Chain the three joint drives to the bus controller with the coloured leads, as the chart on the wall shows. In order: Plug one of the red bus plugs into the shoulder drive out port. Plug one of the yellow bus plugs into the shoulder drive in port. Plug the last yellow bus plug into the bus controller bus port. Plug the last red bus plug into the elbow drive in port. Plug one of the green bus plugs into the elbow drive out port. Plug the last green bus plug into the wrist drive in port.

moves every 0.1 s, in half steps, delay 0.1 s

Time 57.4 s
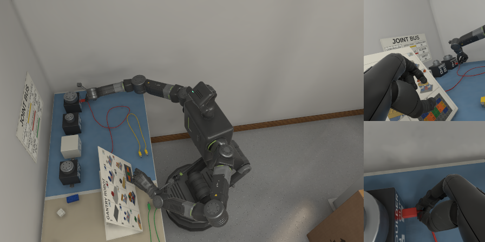C553 R346901603443582498525520595000t512539624i523552626m506551625r490541557l479541552e443848591 L453872447464562570564571470018t515476624i515430625m506457574r490460566l479461560e547830374

Rr500502499
R483500483
R488498486498490501500
R496498493498482501500
R503498497498478501500t507536481
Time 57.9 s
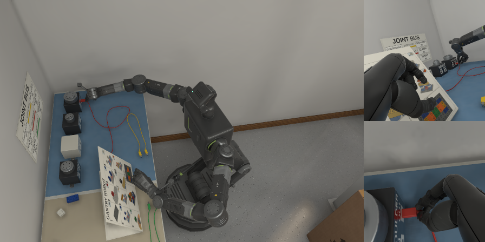C553 R346901603444582497523520595000t513539624i524552626m506551625r490543556l478542551e443848591 L453872447464562570564571470018t515476624i515430625m506457574r490460566l479461560e547830374

R507496499498480501500
R506496498
hold
R502496493
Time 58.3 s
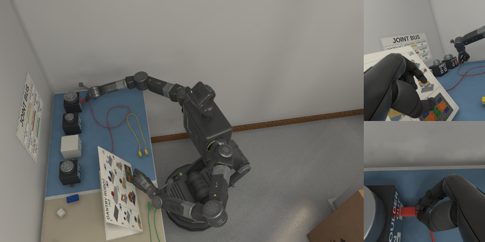C553 R346901603444582491514520597000t513539624i524551626m506550625r490543556l478542551e447848598 L452872447464562570564571471018t515476624i515430625m506457574r490460566l479461560e547830374

R498496491
R495496491
R495496491
hold
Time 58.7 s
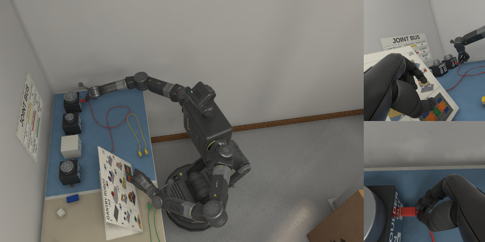C553 R346901603444582491514520597000t513539624i524551626m506550625r490543556l478542551e447848598 L452872447464562570564571470018t515476624i515430625m506457574r490460566l479461560e547830374

R496496493
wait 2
R499496493t506533484i495484493m499485491l500500501
R501496494t504515493i499498498m500499496r500499502l501499503
R502496493t502494500i499511500m501514500r500498507l501498507
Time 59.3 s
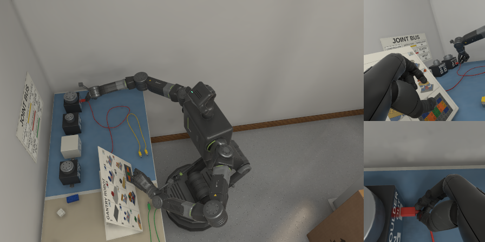C553 R346901604444582491514520597000t514539624i526551626m506550625r490543556l478542551e446848597 L452872447464562570564571470018t515476624i515430625m506457574r490460566l479461560e547830374

R503492495t500485500i497517500m501520500r500498509l500498505
R514480498t500481501i499517499m500520501l500499503
R528466505t500487501i499513499m500510501r500500504l500500502
R543446508t500496500i499505499r500500502
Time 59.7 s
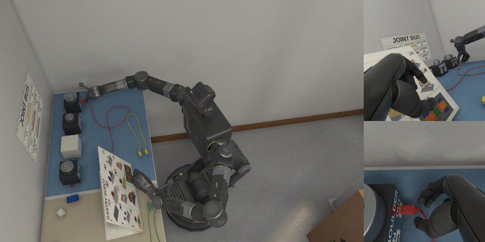C553 R347900602444582490513520597030t515525624i524568625m506570625r490540565l478540557e447847599 L452873446464562570564571471018t515476624i515430625m506457574r490460566l479461560e547830374

R553434510m500499500
R550436507i500499500l500500502
R539448506m500499500
R523470502
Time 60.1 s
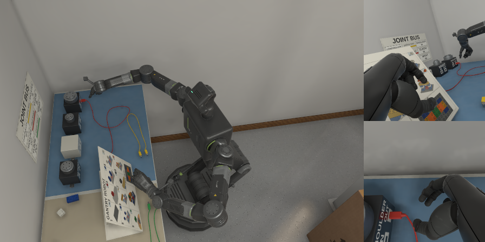C553 R357888605443582490513520597033t515523624i523571625m506570625r490540566l478540559e454843609 L452872447464562570564571470018t515476624i515430625m506457574r490460566l479461560e547830374

R510486499
hold
hold
hold
hold
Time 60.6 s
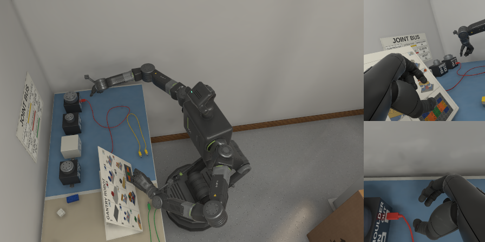C553 R358886605444582490513521597032t515523624i523570625m506570625r490540566l478540560e456842611 L452872447464562570564571470018t515476624i515430625m506457574r490460566l479461560e547830374

hold
R503496500
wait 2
R506494492500496500500 L500494500505496493500t500498500i501501500
R513492487499492498500 L496490501510492487500t500492499i501507499m500499499r500500499l500500499
R516490482497488497500 L490486503515488477500t500498500i501502500m500499500r500500501
R518490477499486496500 L487484503518486472500t500491498i500508498m500500499r500500499
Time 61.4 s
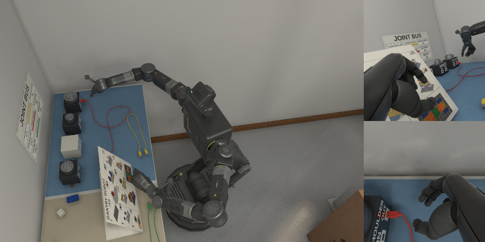C553 R359885604444582489511521597032t515523624i523570625m506570625r490540566l478540560e457841612 L452872447465561571568569474015t515474624i516431625m506457574r490460566l478461560e547829374

R521490472498484494500 L485484504521484469500t499503501i499498501m500500501r500500501l501500500
R524490470498482494500 L485484504521484469500
R526488468498480494500 L485484504523484471500t500505501
R526488465498480494500 L485484504523484471500i500499500
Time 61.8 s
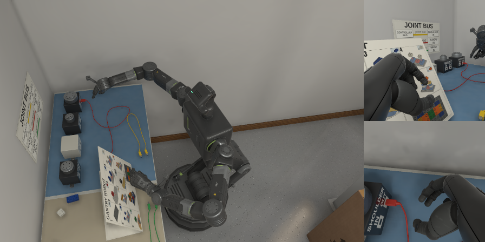C553 R363884599449584482501522598032t515523624i523570625m506570625r490540566l478540560e459841614 L449869448470558576583556490013t515472624i515433625m506457574r490460566l479461559e546828375

R526488465496480493500 L488486505523484471500
R526490465496480493500 L487486506523484471500
R526488468498480494500 L488486507523484471500
R524488467498480494500 L488488507523484471500
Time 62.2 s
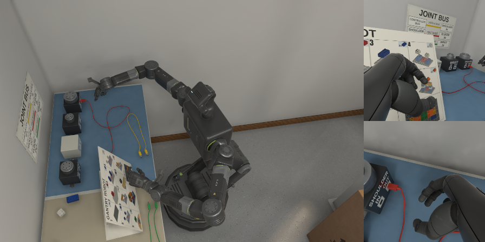C553 R368883592456586473489524596032t515523624i523570625m506570625r490540566l478540560e462840617 L445866449473552581592538507015t515474624i515432625m506456574r490460566l479461559e544827375

R524488467498480494500 L490488506523484471500
R524490467496480493500 L488490505523484471500
R524490467496480493500 L490490503523482471500
R526488465498480494500 L490490503524482472500
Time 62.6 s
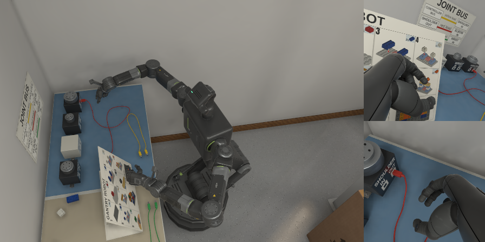C553 R373881585464587466477526594032t515523624i523570625m506570625r490540566l478540560e463839618 L443864452474544586596515522015t515474624i515432625m506456574r490460566l479461559e544833375

R526488465498480494500 L491492505524482472500
R525488464498480494500 L491492508524484472500
R523490465496480493500 L491494508524484472500
R523488465496480493500 L491494508524482472500
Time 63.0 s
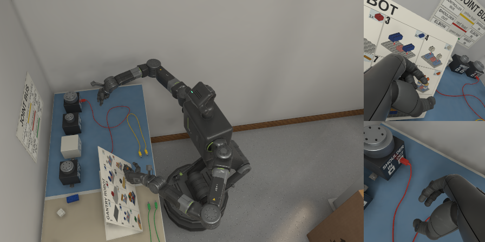C553 R378879578473588461465529589032t515523624i523570625m506570625r490540566l478540560e464839619 L440862453471536589594492534015t515474624i515432625m506456574r490460566l479461559e543841375

R524488467498480494500 L492496506522482474500
R526488465498480494500 L494496508523482471500
R526490465498480494500 L494498508523482471500
R525490464496480493500 L494498508524482472500
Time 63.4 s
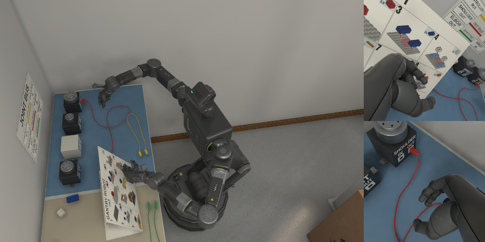C553 R382878571482588456455532583032t515523624i523570625m506570625r490540566l478540560e465838619 L438861455466528590585468542015t515474624i515432625m506456574r490460566l479461559e539843376

R523490465498480494500 L495500509524482472500
R523488465498480494500 L495500509524482472500
R526490465498480494500 L495502509523482471500
R525490464496480493500 L495502509523482471500
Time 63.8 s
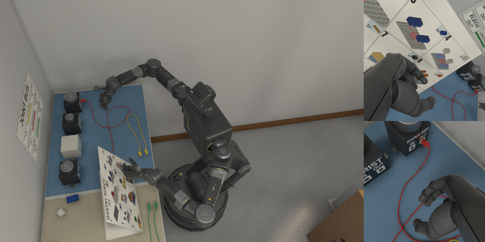C553 R387876564492588453445536576032t515523624i523570625m506570625r490540566l478540560e464838619 L436861457460520589571446544015t515474624i515432625m506456574r490460566l479461559e536844377

R525490464496480493500 L498502510521482472500
R525488464498480494500 L499504511521482472500
R526488465498480494500 L499506511521482472500e480492507
R526490465498480494500e492494494 L499506511523482471500
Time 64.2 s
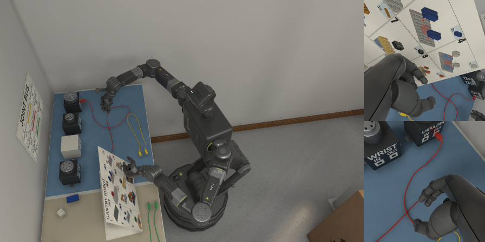C553 R392875557503587451437540567032t515523624i523570625m506570625r490540566l478540560e463838618 L435862459452516586553427543015t515474624i515432625m506456574r490460566l479461559e532845379

R523490465496480493500 L502506512521482469500
R525488464498480494500 L502506512520482471500
R525490464498480494500 L503508513520482471500
R525490464498480494500 L502508512520482471500
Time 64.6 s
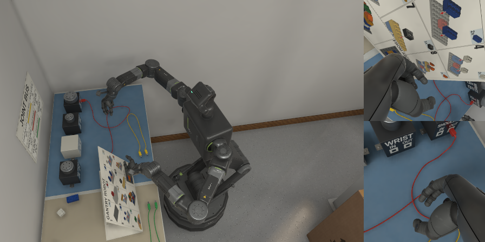C553 R397873551514586450431544557032t515523624i523570625m506570625r490540566l478540560e461837617 L434864461445514582531412536015t515474624i515432625m506456574r490460566l479461559e527843381

R525490464496480493500 L504508515518482469500
R525490464498480491500 L506510513518482469500
R525488464498480494500 L507510515518482469500
R525488464498480494500 L507510515518480469500
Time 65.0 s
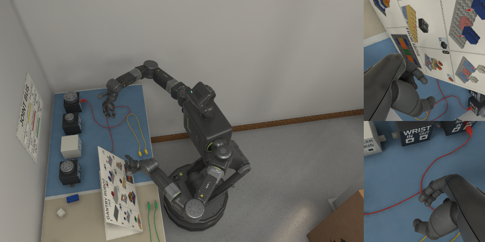C553 R402872544525584451426549546032t515523624i523570625m506570625r490540566l478540560e459837614 L434866464438517576507404527015t515474624i515432625m506456574r490460566l479461559e523843383

R526490463498480494500 L508510516517482467500
R525490464498480494500 L508510516517482467500
R525490464498480494500 L510510515514482467500
R525490464496480493500 L513510518514482467500
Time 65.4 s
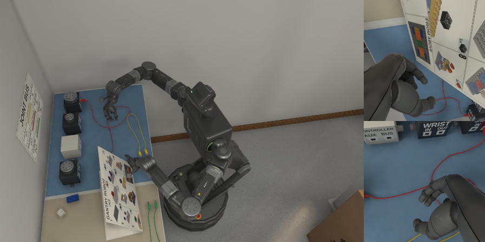C553 R406870537534582454422552535032t515523624i523570625m506570625r490540566l478540560e456838611 L435869467432522570483403514015t515474624i515432625m506456574r490460566l479461559e519843386

R525490464496480493500 L514510517514482467500
R525490464498480494500 L514510517513482466500
R525490464498480494500 L515510518513482466500
R526490463498480494500 L515510518511484467500
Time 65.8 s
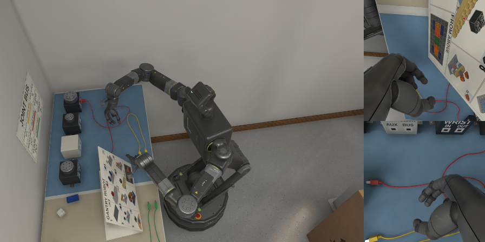C553 R411869530544579458421556523032t515523624i523570625m506570625r490540566l478540560e453838607 L437871470430532564459409501015t515474624i515432625m506456574r490460566l479461559e515843388

R525490464498480494500 L518510519510484465500
R526488463498480494500 L520508517509484464500e480490514
R526488463496480493500e484494477 L521506519509484464500
R526490463496480493500 L521506519509484464500
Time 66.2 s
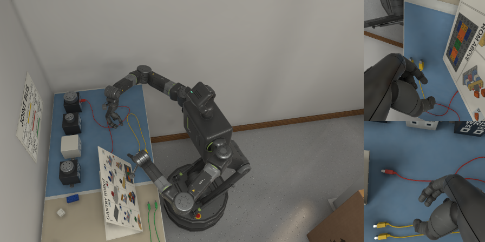C553 R416867523553577464421560511032t515523624i523570625m506570625r490540566l478540560e449838603 L440874474432544559439421489015t515474624i515432625m506456574r490460566l479461559e511842391

R525490464498480494500 L524504519508484462500
R525492464498480494500 L525504518506486464500
R526490463498480494500 L524502516505486462500
R526490463498480494500 L524500516505486462500
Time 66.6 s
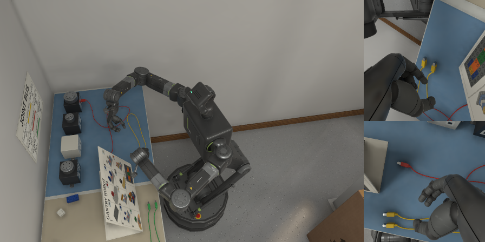C553 R421865516561573470423564499032t515523624i523570625m506570625r490540566l478540560e446837598 L444876478439558554423440478015t515474624i515432625m506456574r490460566l479461559e507841394

R526490463498480494500 L527498517502488462500
R526490463496480493500 L530498517500488463500
R526490465498482494500 L531496516499488462500
R526492465498482494500 L530494514499490462500
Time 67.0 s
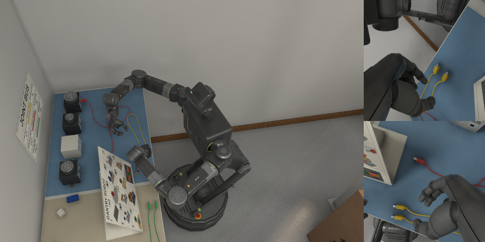C553 R426864509568570478427567487032t515523624i523570625m506570625r490540566l478540560e442837592 L450877481452572550413462470015t515474624i515432625m506456574r490460566l479461559e504840398

R523492468498484494500 L530492514499492462500
R518492472498486494500 L530492514498492463500
R516492479497488497500 L526492509497494469500
R513494484499492498500 L521494506498496476500
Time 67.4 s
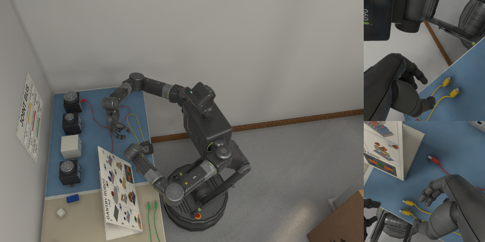C553 R430862503573567485432570478032t515523624i523570625m506570625r490540566l478540560e440837586 L456876484469583547408486464015t515474624i515432625m506456574r490460566l479461559e500840402

L514496504498498486500
R505498496500498500500
hold
hold
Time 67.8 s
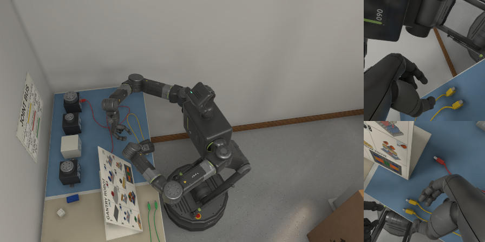C553 R431862501574566487433570475032t515523624i523570625m506570625r490540566l478540560e439837584 L459876485478587545407496462015t515474624i515432625m506456574r490460566l479461559e499839404

hold
hold
hold
R504500499
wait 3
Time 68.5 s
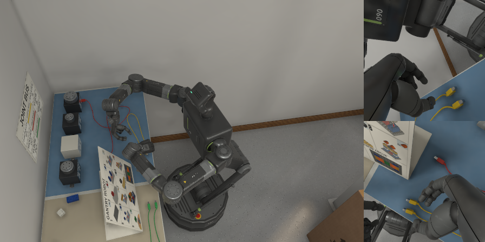C553 R431862501574566488433570475032t515523624i523570625m506570625r490540566l478540560e439838584 L459876485478587545407496462015t515474624i515432625m506456574r490460566l479461559e499839404

L502516509
L501536523500498500500
L500558537
L499570545
L499574545501498502500
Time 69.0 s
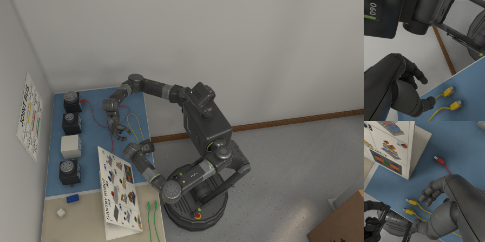C553 R431862501574566488433570475032t515523624i523570625m506570625r490540566l478540560e439838584 L458882489478587545408496462015t515474624i515432625m506456574r490460566l479461559e497843406

L501572541
L500560531
L500550521
L499538511
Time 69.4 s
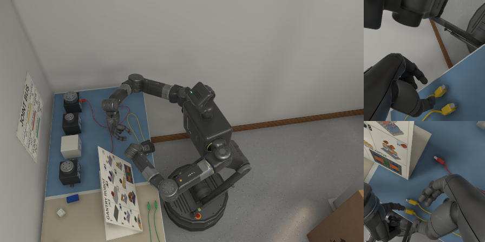C553 R431862501574566488433570475032t515523624i523570625m506570625r490540566l478540560e439838584 L458897497478587545408496461015t515474624i515432625m506456574r490460566l479461559e495850411

L499532506
L500526503
L500524503
L503516503
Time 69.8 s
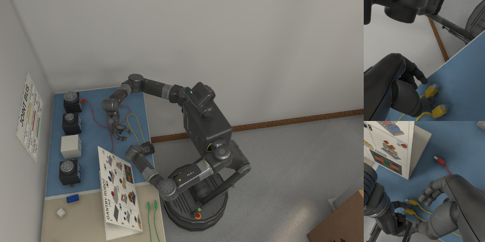C553 R431862501574566488433570475032t515523624i523570625m506570625r490540566l478540560e439838584 L457904499477586545408496461015t515474624i515432625m506456574r490460566l479461559e494854414

hold
hold
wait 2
L502496499500498500500t500496500i500503500
L503496497t500494500i500505500
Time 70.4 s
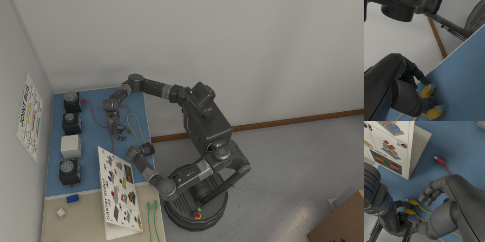C553 R431862501574566488433570475032t515523624i523570625m506570625r490540566l478540560e439838584 L457906499477586545408496461015t515474624i515432625m506456574r490460566l479461559e494855414

L503498497500498500500
L503498497t500495500i500505500
Lt500495500i501505500
Li501505500
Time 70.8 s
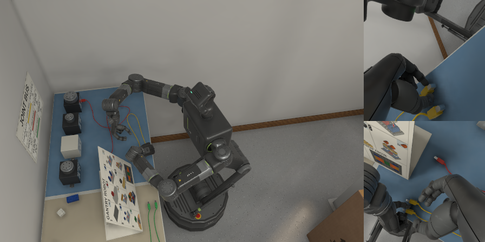C553 R431862501574566488433570475032t515523624i523570625m506570625r490540566l478540560e439838584 L457906499477587544409496460007t515468625i515437626m506456574r490460566l479461559e494855414

Lt500495500i501506500
Lt500496499i500504499
Lt501489496i502511496m500500498r500500498l500500498
L503486497t502482492i503518492m500500497r500500497
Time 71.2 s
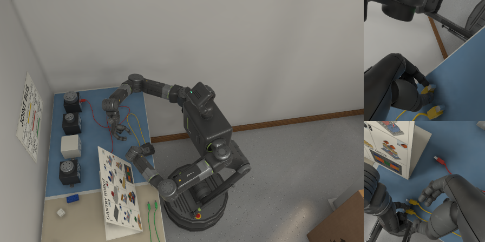C553 R431862501574566488433570475032t515523624i523570625m506570625r490540566l478540560e439838584 L457906499477587544409496460003t515466625i516440626m506456574r490460566l479461559e494855414

R504498499 L505462493t502480492i503519492l500500497
R506500498 L504442489497500505500i503519492m500500497r500500497
R509500498 L501434486494500515500m500500497r500500497l501499498
R509502498 L497440487491502526500m500500497l501499498
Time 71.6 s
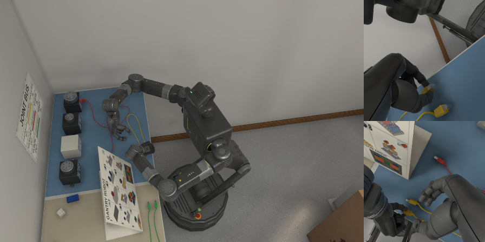C553 R431862501574566488433570475032t515523624i523570625m506570625r490540566l478540560e439838584 L457900498476587544409495460001t515464624i516441625m506456571r490460563l479461556e495852412

R507502499 L493454488486504533500i501519492m500500497r500500497l501499498
R507502499 L491466489484504537500
R507502499 L488472489485504538500t504481493m500500497r500500497l500500498
R507502499 L490474488485502538500
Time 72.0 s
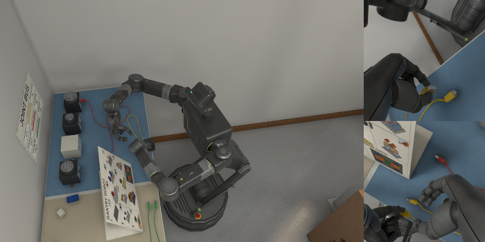C553 R432863501574566488433570475032t515523624i523570625m506570625r490540566l478540560e439838584 L455891495459583537411473463000t514464624i518441625m506456567r490460560l479460554e495842409

R506502498 L490474488484502540500t505481493m500500497r500499498l500500498
R506502498 L491474489485502538500
R506502498 L488476489484504537500
R507500499 L491478489486504533500t504480493m500499498r499499499l500499499e506458498
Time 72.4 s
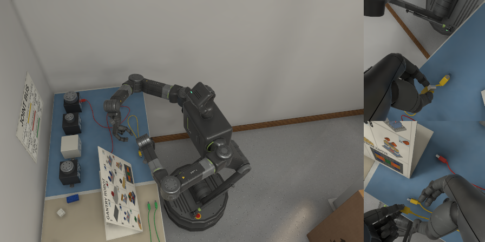C553 R433864501574566488433570475032t515523624i523570625m506570625r490540566l478540560e439839584 L451885493438573530422447468001t515465624i517441625m506456564r490459558l479460552e497833407

R507500499 L492480491487502529500
L498486494493500519500
Lr500499499
L502498499
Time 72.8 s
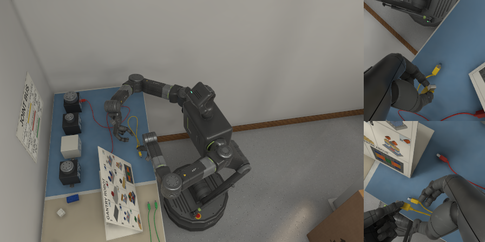C553 R434865501574566488433570475032t515523624i523570625m506570625r490540566l478540560e439839585 L449882491426562525433430475001t515464624i517441625m506455563r490459557l478459551e498827406

hold
hold
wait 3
L504498499
hold
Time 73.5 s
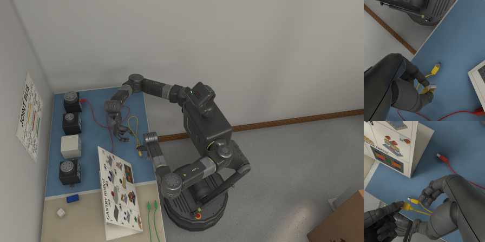C553 R434865501574566488433570475032t515523624i523570625m506570625r490540566l478540560e439839585 L449882491425562525434430475001t515464624i517441625m506455562r490458556l478459551e498827406

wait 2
R511514491501500504500
R520532481501498507500
R528548474502498512500 Lt505480493r500499499
R531550474500498513500e499512496
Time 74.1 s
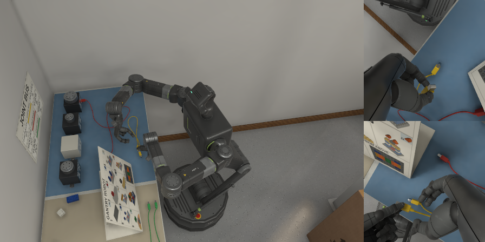C553 R435868499573568488432569475032t515523624i523570625m506570625r490540566l478540560e439840584 L449882491425562525434430475001t515464624i517441625m506455562r490458556l478459551e498827406

R530546480501500510500
R528536487499500506500
R526526491
R525522495
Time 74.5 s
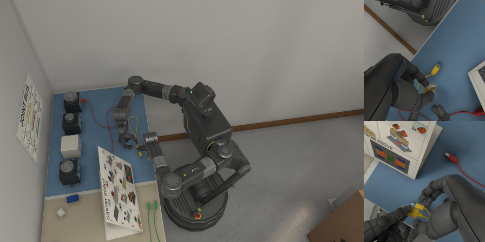C553 R440877495568572489428564475032t515523624i523570625m506570625r490540566l478540560e439842584 L449882491425562525434430475001t518464624i517441625m506455562r490457556l478459551e498827406

R522518495
R520518496501500502500
hold
R509504498
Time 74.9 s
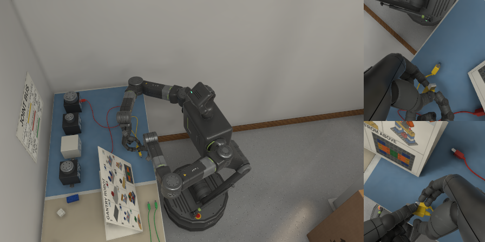C553 R444882494568573489427564475032t515523624i523570625m506570625r490540566l478540560e439844584 L449882491425562525434430475001t518464624i517441625m506455562r490457556l478459551e498827406

hold
Lt501480493
hold
R502498499497498497500t500504500i500497500m500495500
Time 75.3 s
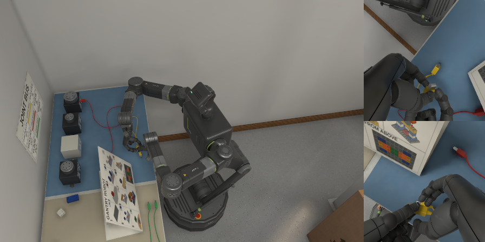C553 R445882494568573489427564475032t515523624i523570625m506570625r490540566l478540560e439845584 L449882491425562525434430475001t518464624i517441625m506455562r490457556l478459551e498827406

R500498497496496493500
R497500497495496488500m500495500
R499500496495496488500t500503501i500497501m500495500
R500500497495496491500t500503500i500497500m500495500
